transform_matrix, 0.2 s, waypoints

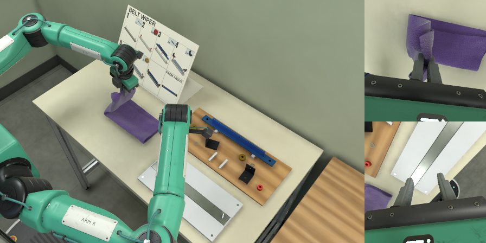R 500 -419 166, 1 -1 -100, -70 -71 1, 46. L 592 -39 138, 1 22 -98, -2 -98 -22, 8. Base. Camera 59 -847 1131, 45 42 -79, 67 -74 -1
right matrix: 0.712 -0.702 0.005 0.500 -0.702 -0.712 -0.012 -0.419 0.012 0.005 -1.000 0.166; gripper: 0.046
left matrix: 1.000 -0.022 0.009 0.592 -0.024 -0.976 0.217 -0.039 0.004 -0.217 -0.976 0.138; gripper: 0.008
base: 0.000 0.000 0.000

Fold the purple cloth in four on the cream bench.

right matrix: 0.712 -0.702 0.006 0.500 -0.702 -0.712 -0.012 -0.419 0.013 0.004 -1.000 0.166
left matrix: 1.000 -0.022 0.010 0.589 -0.024 -0.969 0.246 -0.087 0.005 -0.246 -0.969 0.118; gripper: 0.006
